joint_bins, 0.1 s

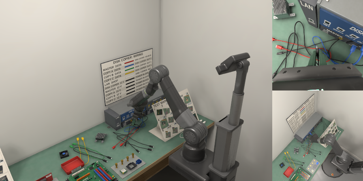R joints -7 48 86 17 29 -39, 625 43 81, 28 18 -94, 54 -84 0, 10. Torso joints 536. Base. Camera -664 1061 1189, 69 -57 -44, -65 -76 -4

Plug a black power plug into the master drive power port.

129 129 129 116 120 157 0 128 128 128 128
